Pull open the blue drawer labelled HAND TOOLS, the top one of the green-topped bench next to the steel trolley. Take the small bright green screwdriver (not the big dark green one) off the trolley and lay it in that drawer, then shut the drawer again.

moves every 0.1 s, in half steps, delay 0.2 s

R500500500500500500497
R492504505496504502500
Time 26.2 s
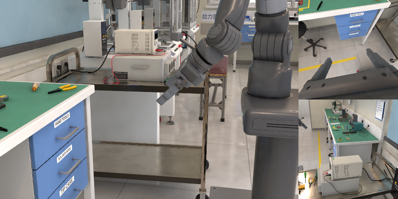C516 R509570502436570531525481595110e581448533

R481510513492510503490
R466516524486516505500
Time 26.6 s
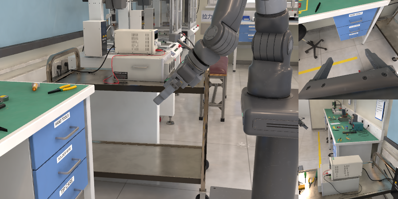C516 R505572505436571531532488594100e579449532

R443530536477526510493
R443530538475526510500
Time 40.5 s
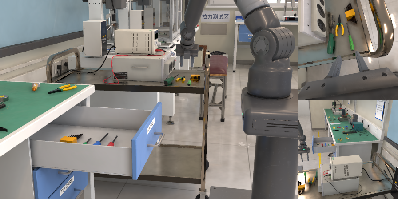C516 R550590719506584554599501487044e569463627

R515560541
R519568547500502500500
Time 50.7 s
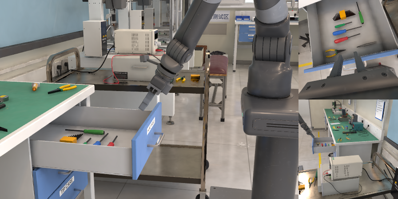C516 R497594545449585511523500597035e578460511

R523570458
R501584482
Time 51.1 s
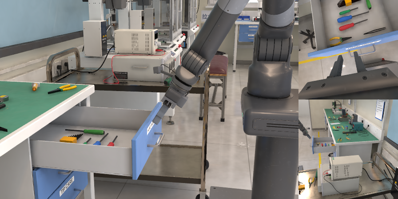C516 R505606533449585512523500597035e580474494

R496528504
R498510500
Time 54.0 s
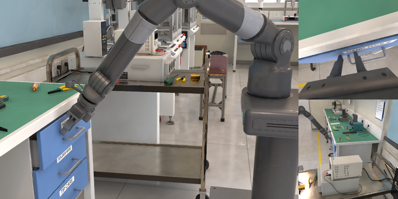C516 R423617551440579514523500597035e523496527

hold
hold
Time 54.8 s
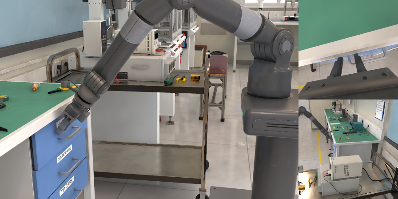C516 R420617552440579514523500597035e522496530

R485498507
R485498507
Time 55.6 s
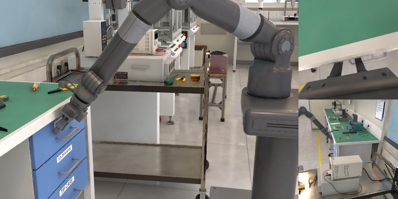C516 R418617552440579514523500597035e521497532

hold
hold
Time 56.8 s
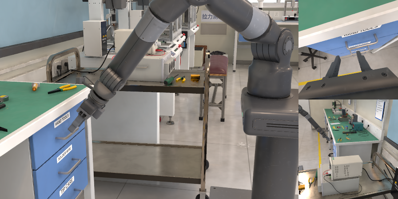C516 R438610548438578514522500597060e538489511

R563472484500502498536
R547480489
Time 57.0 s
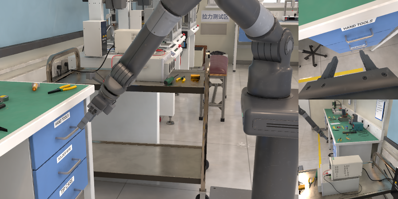C516 R447606546439578514522500597078e546485507

R524490496
R508496499
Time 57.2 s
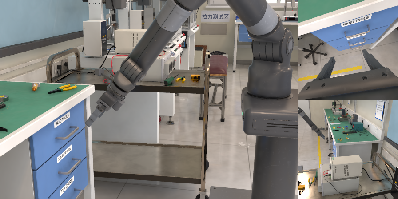C516 R453603545439578515523500597096e550482506

hold
hold
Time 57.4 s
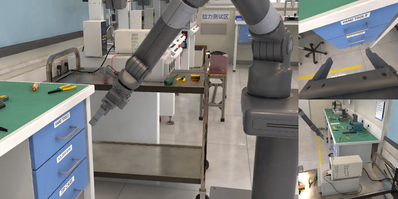C516 R455602544439578515523500597110e551481505

hold
hold
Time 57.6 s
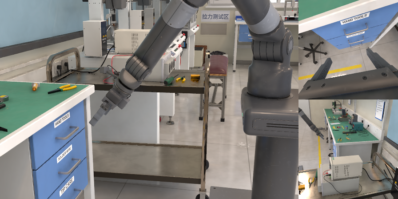C516 R455602544439578515523500597110e551481505

hold
hold
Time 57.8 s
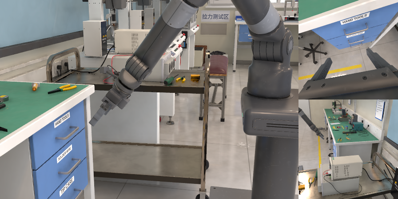C516 R455602544440578515523500597110e551481506

hold
hold
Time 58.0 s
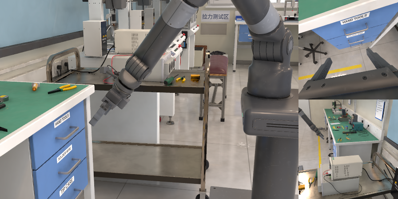C516 R455602544440578515523500597110e551481506

hold
hold
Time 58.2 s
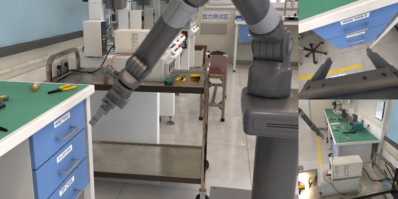C516 R455602544440578515523500597110e551481506

done
